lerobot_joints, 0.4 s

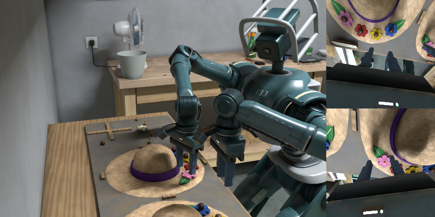R joints 117 -9 -112 79 -57 72 55, 407 112 64, 0 0 -100, 37 -93 0, 50. L joints 108 72 -86 116 -75 106 -135, 374 321 140, 0 -1 -100, -3 -100 1, 40. Torso joints 267. Base. Camera 756 1083 639, -26 -90 -34, -96 28 -2
{"right_j1.pos": 117.3, "right_j2.pos": -8.5, "right_j3.pos": -112.5, "right_j4.pos": 79.0, "right_j5.pos": -56.9, "right_j6.pos": 72.1, "right_j7.pos": 55.0, "right_grip.pos": 46, "left_j1.pos": 107.9, "left_j2.pos": 71.6, "left_j3.pos": -86.1, "left_j4.pos": 115.6, "left_j5.pos": -75.3, "left_j6.pos": 105.6, "left_j7.pos": -135.4, "left_grip.pos": 36, "t1.pos": 266.8, "forward.pos": 0.0, "left.pos": 0.0, "turn_left.pos": 0.0}

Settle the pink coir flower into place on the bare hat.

{"right_j1.pos": 120.2, "right_j2.pos": -5.8, "right_j3.pos": -113.6, "right_j4.pos": 86.0, "right_j5.pos": -55.4, "right_j6.pos": 69.1, "right_j7.pos": 68.6, "right_grip.pos": 46, "left_j1.pos": 107.9, "left_j2.pos": 71.6, "left_j3.pos": -86.1, "left_j4.pos": 115.6, "left_j5.pos": -75.3, "left_j6.pos": 105.6, "left_j7.pos": -135.4, "left_grip.pos": 36, "t1.pos": 266.8, "forward.pos": 0.0, "left.pos": -0.2, "turn_left.pos": 0.0}
